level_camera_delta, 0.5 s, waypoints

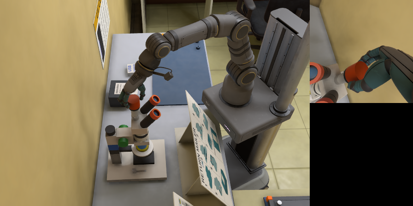R -94 820 701, -3 100 1, -85 -2 -53, 44, tips 12 10 104, 18 66 105, 3 67 105. Base. Camera 1225, -2 76 64, 100 3 0

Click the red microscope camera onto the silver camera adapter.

R501486500500500500509t500496500i499507500m500506500 B500500500
